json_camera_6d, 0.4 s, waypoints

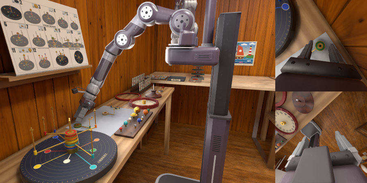R 309 -235 1457, 0 97 24, 75 -16 65, 94. L -327 144 947, -47 88 -1, -43 -22 87, 54. Base. Camera 426, 0 -97 -24
{"right": {"position": [0.309, -0.235, 1.457], "rotation": [-0.665, -0.180, 0.724, 0.746, -0.164, 0.645], "gripper": 0.094}, "left": {"position": [-0.327, 0.144, 0.947], "rotation": [-0.770, -0.412, -0.487, -0.432, -0.224, 0.874], "gripper": 0.054}, "base": [0.000, 0.000, 0.000]}

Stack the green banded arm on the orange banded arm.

{"right": {"position": [0.309, -0.235, 1.457], "rotation": [-0.665, -0.179, 0.725, 0.746, -0.163, 0.645], "gripper": 0.094}, "left": {"position": [-0.327, 0.175, 0.954], "rotation": [-0.774, -0.413, -0.481, -0.426, -0.223, 0.877], "gripper": 0.054}, "base": [0.000, 0.000, 0.000]}
